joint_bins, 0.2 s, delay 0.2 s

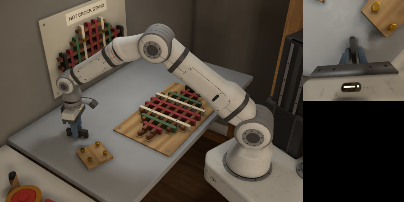R joints 51 47 79 0 54 -5, 461 -502 826, 1 -1 -100, 72 69 0, 27. Torso joints 416. Base. Camera 803 534 1671, -46 -69 -56, -83 56 -2

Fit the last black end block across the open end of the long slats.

128 128 128 128 128 128 0 128 128 128 128
